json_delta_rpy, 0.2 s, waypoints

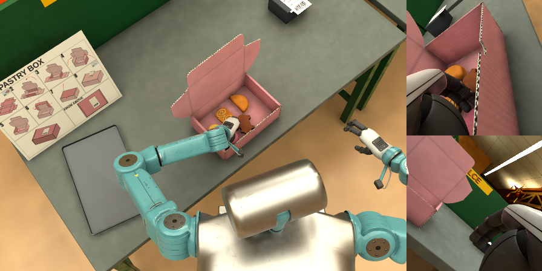R 447 -298 130, 46 33 -82, 67 47 57, 60, tips 15 9 124, 21 84 125, 5 84 125. L 506 99 18, 0 0 -100, -94 33 0, 62, tips 15 -8 124, 21 -86 125, 4 -86 125. Base. Camera -154 96 1527, 40 6 -91, 1 -100 -6

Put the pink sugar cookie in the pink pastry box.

{"right": {"rotation": {"roll": -0.3, "pitch": 0.0, "yaw": 0.3}, "grip": 0.62, "thumb": {"thumb_x": 0.2, "thumb_y": 0.1, "thumb_z": 0.0}, "index": {"index_x": 0.2, "index_y": -0.4, "index_z": 0.0}, "middle": {"middle_x": 0.0, "middle_y": -0.2, "middle_z": 0.1}}, "left": {"position": {"x": 0.0, "y": 0.0, "z": 10.0}, "thumb": {"thumb_x": -0.2, "thumb_y": -0.2, "thumb_z": 0.0}, "index": {"index_x": 0.0, "index_y": 0.3, "index_z": 0.0}, "middle": {"middle_x": 0.0, "middle_y": 0.1, "middle_z": 0.3}}, "base": {"forward": 0.2, "left": -0.2, "turn_left": 0.0}}
